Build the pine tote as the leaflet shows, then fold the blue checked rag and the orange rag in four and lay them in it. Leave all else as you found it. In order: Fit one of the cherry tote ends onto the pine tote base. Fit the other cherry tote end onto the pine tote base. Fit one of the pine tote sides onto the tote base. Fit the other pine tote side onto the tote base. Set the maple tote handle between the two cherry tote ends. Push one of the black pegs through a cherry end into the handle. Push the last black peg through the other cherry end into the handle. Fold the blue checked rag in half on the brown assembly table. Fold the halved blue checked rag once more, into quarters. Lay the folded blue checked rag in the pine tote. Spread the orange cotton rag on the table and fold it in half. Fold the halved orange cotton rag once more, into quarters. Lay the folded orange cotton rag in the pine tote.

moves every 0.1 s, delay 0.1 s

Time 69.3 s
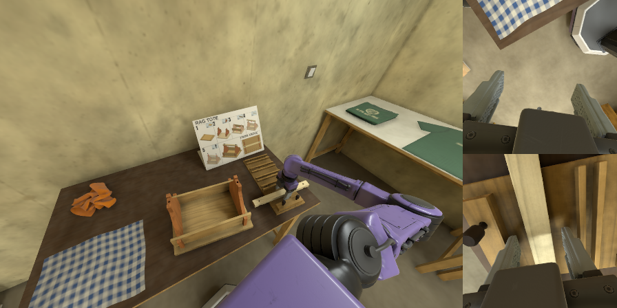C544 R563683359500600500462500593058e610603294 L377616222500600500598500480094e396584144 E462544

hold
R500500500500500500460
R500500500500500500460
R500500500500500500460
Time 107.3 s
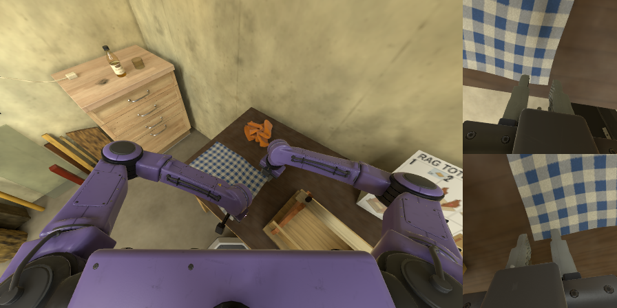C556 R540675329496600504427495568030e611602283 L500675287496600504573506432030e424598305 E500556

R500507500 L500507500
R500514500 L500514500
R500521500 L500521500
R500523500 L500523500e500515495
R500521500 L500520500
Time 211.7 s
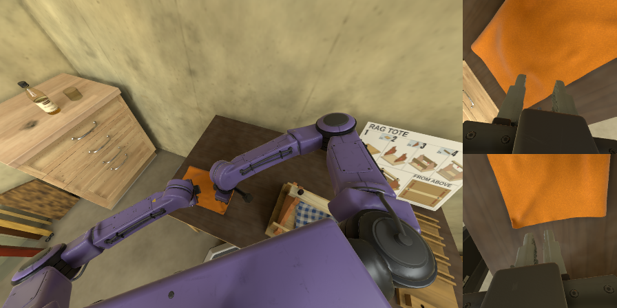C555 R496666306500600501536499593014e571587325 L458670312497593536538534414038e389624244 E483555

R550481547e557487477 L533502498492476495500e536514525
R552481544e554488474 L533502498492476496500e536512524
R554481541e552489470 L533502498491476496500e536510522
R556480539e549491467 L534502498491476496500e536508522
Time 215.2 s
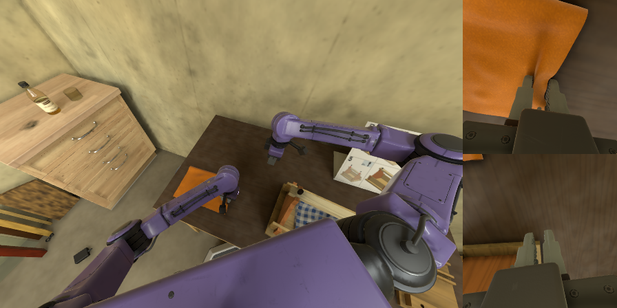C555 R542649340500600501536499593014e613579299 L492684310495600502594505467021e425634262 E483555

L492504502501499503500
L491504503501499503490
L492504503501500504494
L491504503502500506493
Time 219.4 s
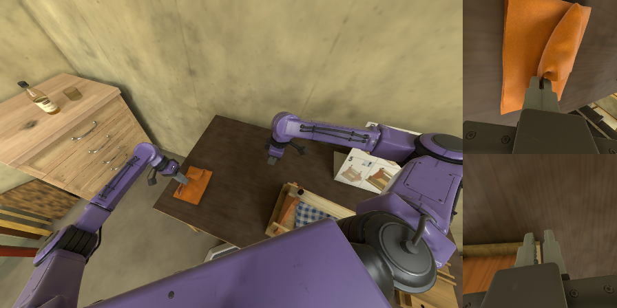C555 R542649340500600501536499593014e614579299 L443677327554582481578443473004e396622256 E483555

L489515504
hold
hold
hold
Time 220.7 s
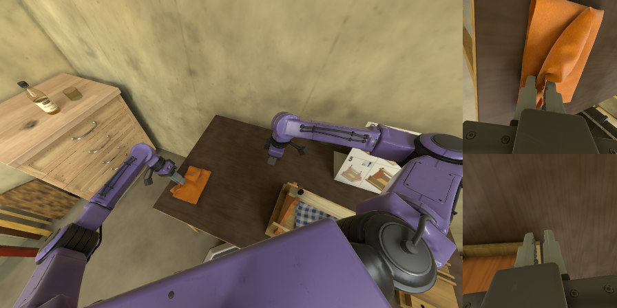C555 R542649340500600501536499593014e614579299 L438677328554582481578443473014e395620257 E483555

L503470501502500506500
L513476498504500512500
L523487496506500518500
L529496494508500522500
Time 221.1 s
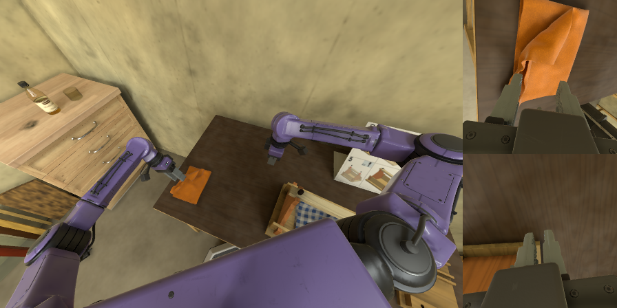C555 R542649340500600501536499593014e614579299 L441669328546588484583452472048e392617257 E483555

L532502494508500524500e506500507
L532505494509500524500
L532506495509500524500
L531505495509499524500
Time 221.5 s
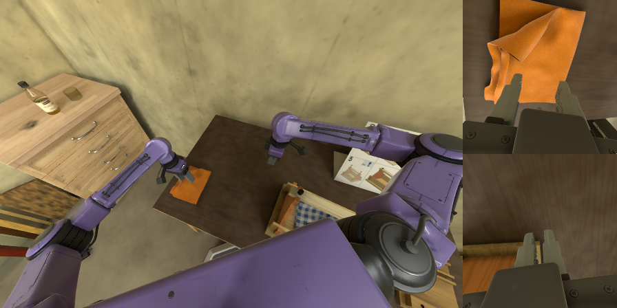C555 R542649340500600501536499593014e614579299 L450670327521597492592478468048e394617260 E483555

L529505495508499522500
L526505495507499520500e521499518
L520509496505500515500
L514511497504500510500
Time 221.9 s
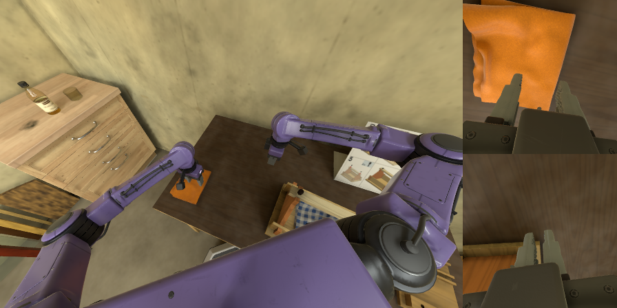C555 R542649340500600501536499593014e613579299 L459672325499600500595501468048e400616266 E483555

L507510499
hold
hold
hold
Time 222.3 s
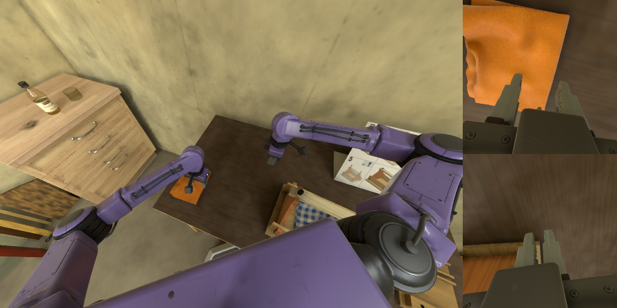C555 R542649340500600501536499593014e614579299 L461675325494600502595506469048e403617267 E483555

hold
L501508499500501500500
L502515499
L502522499500502500500e507510497
L502524500500502500500e507511496
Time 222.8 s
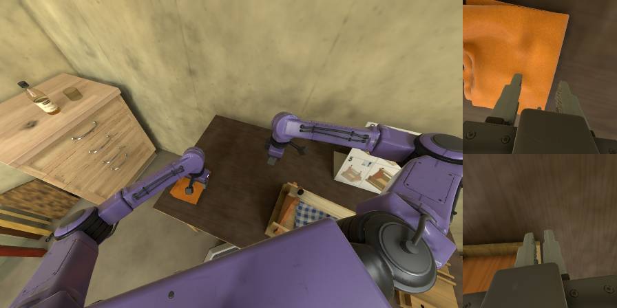C555 R542649340500600501536499593014e614579299 L461678325494600502594506468048e403618266 E483555

L502522500e507511496
L501517500
L500511500
hold
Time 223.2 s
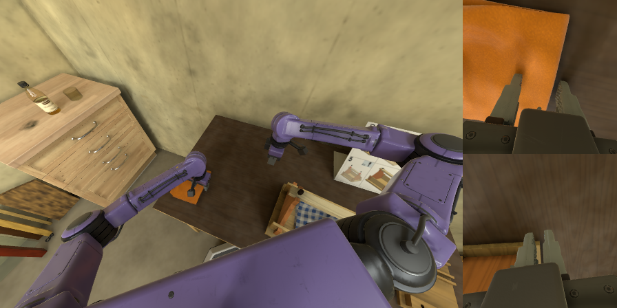C555 R542649340500600501536499593014e613579299 L462684325494600502594506466048e405621265 E483555

hold
hold
L498505500
L497505500500500501492
L495505501500500502500
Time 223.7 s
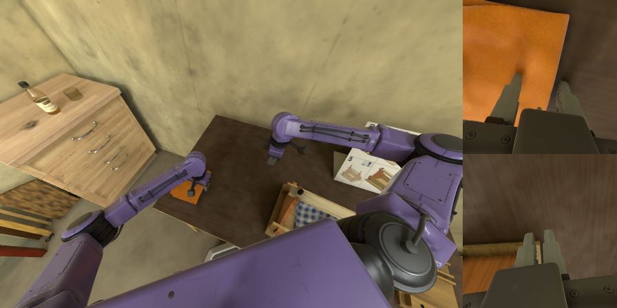C555 R542649340500600501536499593014e613579299 L461684325495600502594506466042e405621266 E483555

L493505502500500502490
L492505503501500503500
L491505503501500503490
L490505503501500504490
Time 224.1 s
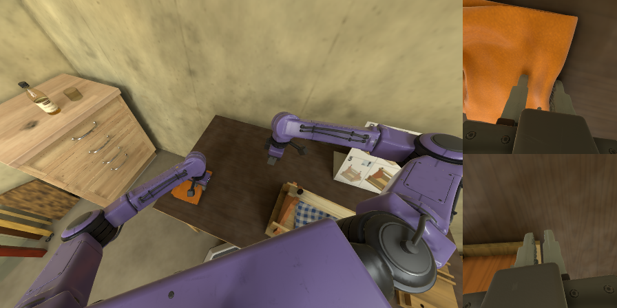C555 R542649340500600501536499593014e613579299 L460684326492600503594508466022e405621266 E483555

L491505502501500504493
L490505503501500505500
L491505502502500505492
L490505503
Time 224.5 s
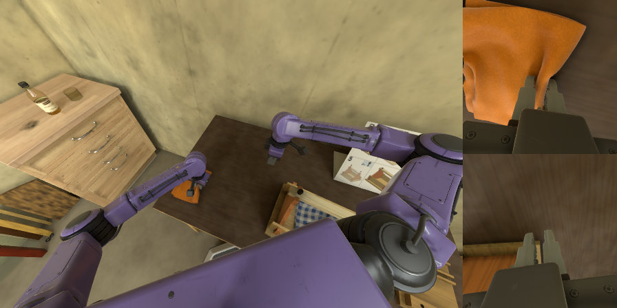C555 R542649340500600501536499593014e613579299 L458684327488599504593513466011e404620266 E483555

L491505502501500503494
L490505503500499502495
L491505502
L492505502500499501495
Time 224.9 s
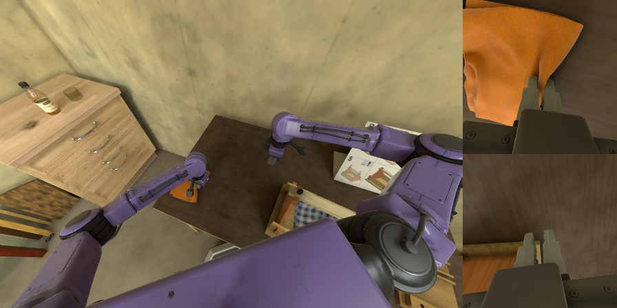C555 R542649340500600501536499593014e613579299 L457684327486599505593515466009e404620267 E483555

L493505502500500501495
hold
L495504501e501503498
L496500501e500503498
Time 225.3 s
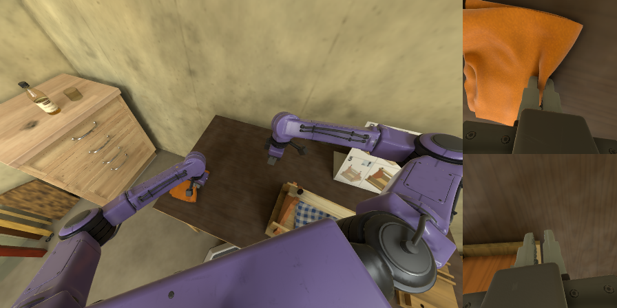C555 R542649340500600501536499593014e613579299 L456684327486599505593515466008e404619267 E483555

L496496501
L495491501
L495486502
L495484502
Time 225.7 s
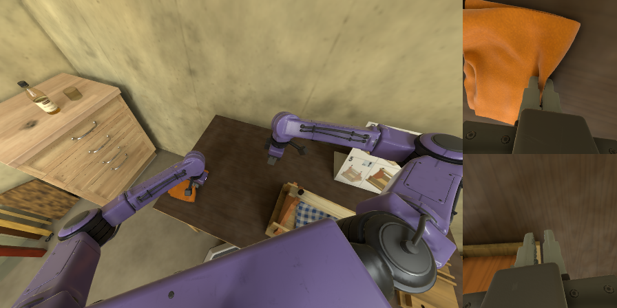C555 R542649340500600500536499593014e614579299 L455681327485599505593516466007e404619266 E483555

L495486501
L496491501
hold
hold
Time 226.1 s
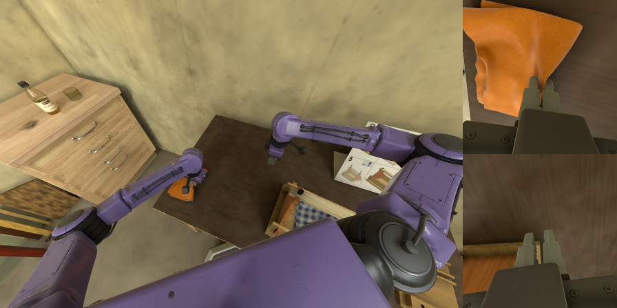C555 R542649340500600501536499593014e614579299 L454678328485599505593516466007e402617266 E483555

hold
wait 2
R502492500 L497493501499500498500
R506484501 L493486502499500496500e493497497
R518473503 L488476504498500493500e487493495
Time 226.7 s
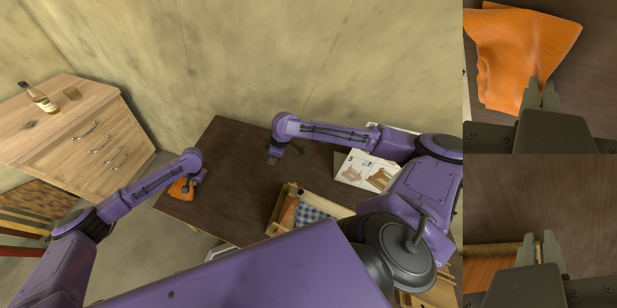C555 R542648340500600500536499593014e614578298 L453677328486599505593515466007e401616266 E483555

R531466505 L485469505497500491500e484490495
R543460506 L482462506496500490500e483485497
R550456507 L482456506496500491500e483481499
R551456507 L481452507e484477501
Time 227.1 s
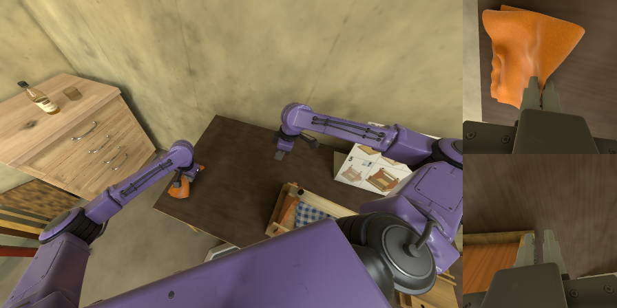C555 R552637342500600501536499593014e620578290 L449667329495600502594505466007e396613265 E483555

R547460507 L480449507498500496500e485475502
R537475505 L481447507e487472504
R525489504 L482444507e488470505
R514499502 L481441507500502500500e489466506
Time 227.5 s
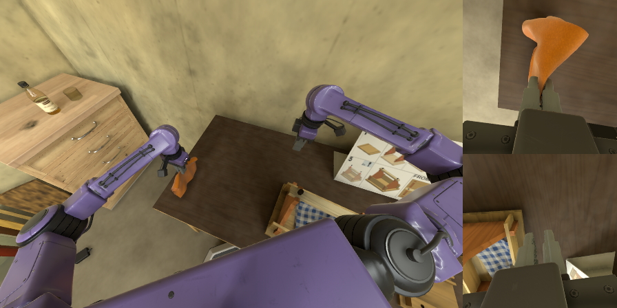C555 R564627343500600501536499593014e623578283 L443654331500600500594500466007e392607265 E483555

L479438507500504500500e490464506
L476436508500507500500e490463504
L475435508499508500500e493464504
L474435508499508500500e494463503
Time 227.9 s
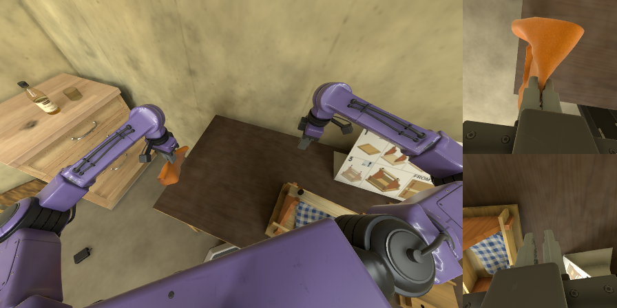C555 R568627344500600500536499593014e623579281 L436632334500600500592500462007e388593267 E483555

L475436508500508500500e496460504
L477440508500507500500e498462504
L480448507500506500500e498464502
L484465505500505500500e499472500
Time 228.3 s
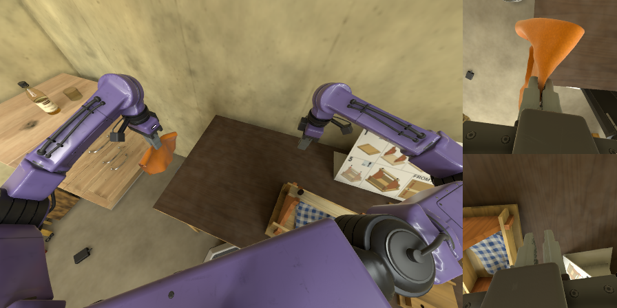C555 R568627344500600500536499593014e624579281 L428612336500600500589500454007e387582268 E483555

L489482503e498482498
L493495501
L496499501
hold
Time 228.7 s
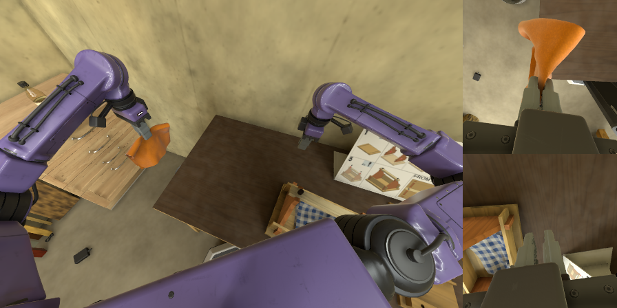C555 R568626344500600501536499593014e623579281 L425606337500600500587500451007e387577267 E483555

hold
hold
hold
R500500500
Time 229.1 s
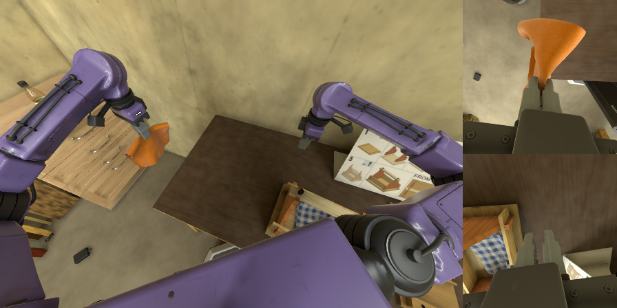C555 R568626344500600501536499593014e623578281 L425606338500600500587500451007e387577267 E483555

hold
B500500496
B500500490
B500500480
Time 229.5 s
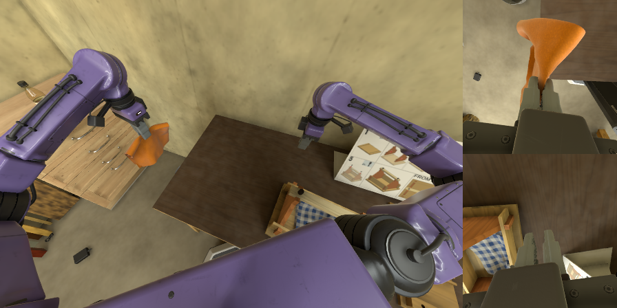C555 R568626344500600501536499593014e624578281 L425606338500600500587500451007e387577268 E483555

B500500472
L502500500 B500500464
R502500499 B500500457
B500500449
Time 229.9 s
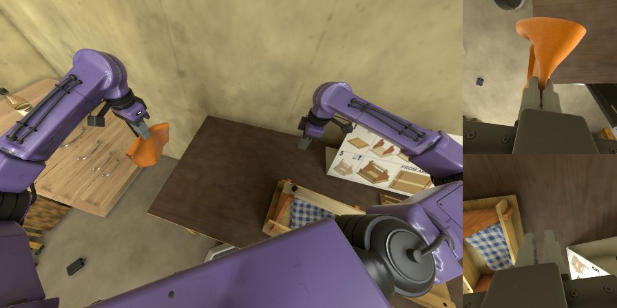C555 R568626344500600501536499593014e625578279 L425606338500600500587500451006e388577269 E483555

L501500500 B500500443
B500500437
L501499500 B500500431
R501500500 L501499500500501501500 B500500425
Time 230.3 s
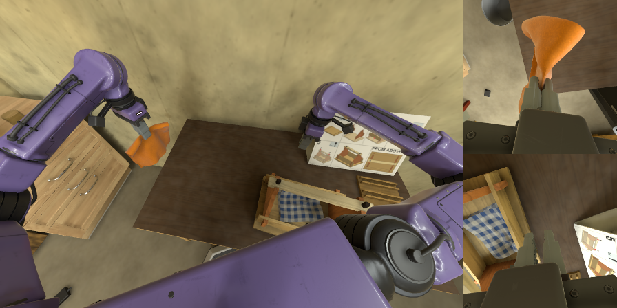C555 R568626344500600501536499593014e625579278 L425606338500600500587500451006e388577270 E483555

B501500421
B501500418
L501500500500500500500 B500500415
R500500499 B500500412
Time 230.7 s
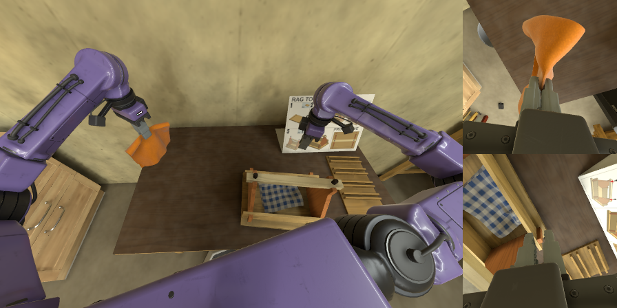C555 R568626344500600500536499593014e626579277 L425606338499600500587501450006e389576271 E483555

B500500410
B500500409
B500500410
B501500411
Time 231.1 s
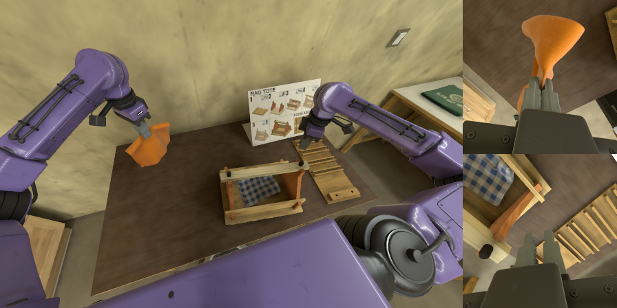C555 R568626344500600500536499593014e624579281 L425606338500600500587500451006e387576268 E483555

B501500412
B500500414
B500500417
B500500421
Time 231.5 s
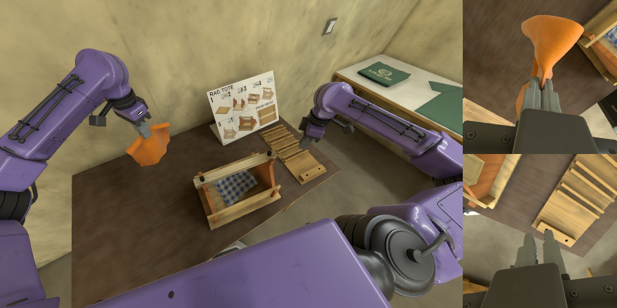C555 R568626344500600500536499593014e625579277 L425606338500600500587500451006e389576271 E483555

B500500426
B500500431
B500500437
B500500443
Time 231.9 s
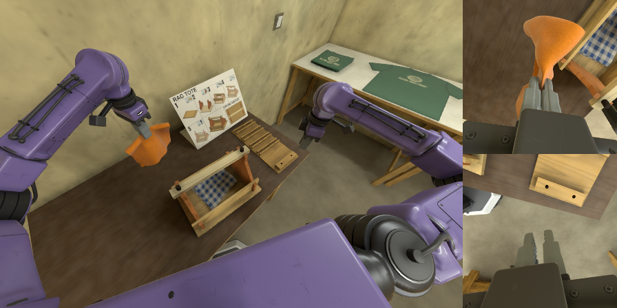C555 R568626344500600501536499593014e625579278 L425606338499600500587500451006e388576270 E483555

L499500499 B500500450
R499499500 B500500457
B500500465
B500500473
